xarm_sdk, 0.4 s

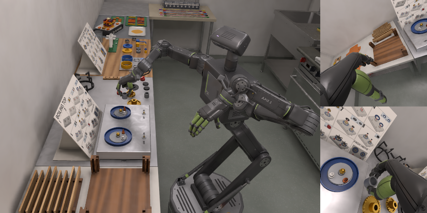R 508 -293 143, 2 -2 -100, 90 -43 3, 24, tips 15 29 124, 24 67 125, 6 68 125, -10 43 56, -22 42 51. L 333 374 354, 0 0 -100, -100 0 0, 96, tips 15 12 123, 21 -106 124, 4 -106 125, -13 -107 122, -28 -104 102. Base. Camera 827 1192 1060, -29 -78 -55, -95 31 5
right.set_servo_cartesian([507.6, -292.7, 143.3, 178.3, 0.4, 64.3])
right.set_gripper_position(214)
right.move_thumb(15.1, 28.8, 123.9)
right.move_index(24.2, 67.5, 125.0)
right.move_middle(6.4, 68.3, 124.9)
right.move_ring(-10.0, 42.6, 55.9)
right.move_little(-21.8, 41.8, 50.9)
left.set_servo_cartesian([332.8, 373.9, 353.6, 179.9, 0.0, -90.0])
left.set_gripper_position(850)
left.move_thumb(15.0, 12.0, 123.1)
left.move_index(21.1, -105.7, 124.2)
left.move_middle(4.0, -106.2, 125.3)
left.move_ring(-12.6, -106.9, 121.5)
left.move_little(-28.2, -104.4, 102.2)
base.move(0.0, 0.0, 0.0)

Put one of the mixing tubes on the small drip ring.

right.set_servo_cartesian([549.3, -223.7, 134.3, 178.1, 0.2, 75.8])
right.set_gripper_position(83)
right.move_thumb(16.8, 43.7, 119.9)
right.move_index(22.9, 59.6, 123.0)
right.move_middle(6.3, 61.4, 122.8)
right.move_ring(-10.2, 42.8, 55.6)
right.move_little(-21.1, 40.9, 51.6)
left.set_servo_cartesian([333.5, 374.6, 353.1, 179.9, -0.1, -90.0])
base.move(0.1, 0.0, 0.0)
